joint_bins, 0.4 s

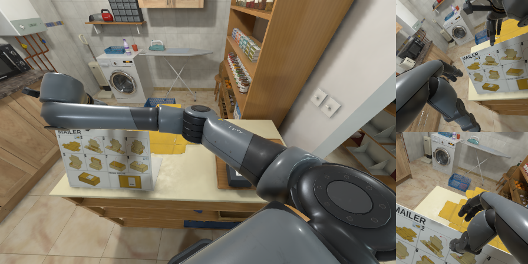R joints 81 8 -59 69 38 -88 107, 666 163 1157, 11 35 -93, 87 -48 -8, 52, tips 17 12 124, 27 80 125, 6 81 125, -16 82 121. L joints 11 67 24 136 72 -103 37, 456 346 1250, 0 0 -100, -100 0 0, 96, tips 17 13 122, 29 -106 123, 6 -107 125, -18 -107 121. Torso joints 745. Base. Head -26 45. Camera 123 -36 1502, 63 -31 -71, -44 -90 0

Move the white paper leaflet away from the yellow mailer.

122 128 125 128 123 133 130 103 128 133 128 128 122 128 128 122 128 129 122 128 128 128 128 128 128 128 128 255 128 128 128 128 128 128 128 128 128 128 128 128 128 128 128 128 128 128
